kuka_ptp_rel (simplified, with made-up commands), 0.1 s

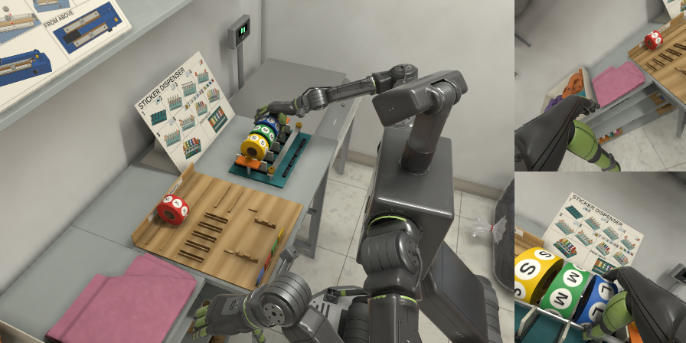R joints 73 91 -86 116 39 -30 67, 490 -404 872, 36 14 -92, 93 -15 34, 86, tips 15 -5 125, 24 95 126, 6 97 125, -10 43 56, -22 42 51. L joints 138 107 -98 125 -91 95 -161, 310 438 1020, -1 0 -100, -100 0 1, 96, tips 15 12 123, 21 -106 124, 4 -106 125, -13 -107 122, -28 -104 102. Torso joints 326. Base. Camera 147 783 1792, 23 -70 -68, -95 -31 0

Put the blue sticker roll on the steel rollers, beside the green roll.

R: PTP_REL {A1 -0.08, A2 -0.04, A3 -0.06, A4 -0.04, A5 -0.24, A6 0.08, A7 0.20}
R: GRIP(70.6)
R: SET_thumb({thumb_x -1.6, thumb_y -0.9, thumb_z -0.4})
